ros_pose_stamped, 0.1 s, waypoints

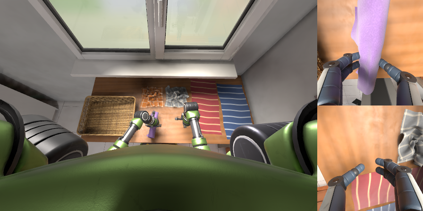R 320 -200 101, 21 0 -98, 98 0 21, 24, tips 0 -21 146, 12 20 147, -12 20 147. L 283 41 72, -1 0 -100, -16 -99 0, 38, tips 0 26 144, 12 -29 146, -12 -29 146. Base. Head 0 69. Camera 87 0 1027, 36 0 -93, 0 -100 0
right_pose: {position: {x: 0.3195, y: -0.2000, z: 0.1010}, orientation: {x: 0.703, y: 0.703, z: 0.075, w: 0.077}}
right_gripper: {position: 0.0244}
right_thumb: {thumb_x: 0.0000, thumb_y: -0.0215, thumb_z: 0.1460}
right_index: {index_x: 0.0115, index_y: 0.0203, index_z: 0.1470}
right_middle: {middle_x: -0.0115, middle_y: 0.0197, middle_z: 0.1467}
left_pose: {position: {x: 0.2833, y: 0.0407, z: 0.0721}, orientation: {x: -0.997, y: 0.082, z: 0.006, w: 0.002}}
left_gripper: {position: 0.0383}
left_thumb: {thumb_x: 0.0000, thumb_y: 0.0264, thumb_z: 0.1444}
left_index: {index_x: 0.0115, index_y: -0.0288, index_z: 0.1464}
left_middle: {middle_x: -0.0115, middle_y: -0.0291, middle_z: 0.1465}
base: {forward: 0.0000, left: 0.0000, turn_left: 0.000}
head: {pan: -0.001, tilt: 1.200}

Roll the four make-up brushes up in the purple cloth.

right_pose: {position: {x: 0.3201, y: -0.1998, z: 0.1006}, orientation: {x: 0.703, y: 0.704, z: 0.070, w: 0.072}}
right_gripper: {position: 0.0257}
right_thumb: {thumb_x: 0.0000, thumb_y: -0.0217, thumb_z: 0.1455}
right_index: {index_x: 0.0115, index_y: 0.0202, index_z: 0.1470}
right_middle: {middle_x: -0.0115, middle_y: 0.0197, middle_z: 0.1464}
left_pose: {position: {x: 0.2790, y: 0.0376, z: 0.0718}, orientation: {x: -1.000, y: 0.007, z: 0.005, w: 0.002}}
left_gripper: {position: 0.0241}
left_thumb: {thumb_x: 0.0000, thumb_y: 0.0010, thumb_z: 0.1346}
left_index: {index_x: 0.0115, index_y: -0.0071, index_z: 0.1396}
left_middle: {middle_x: -0.0115, middle_y: -0.0079, middle_z: 0.1407}
base: {forward: 0.0004, left: -0.0002, turn_left: 0.000}
head: {pan: -0.010, tilt: 1.196}
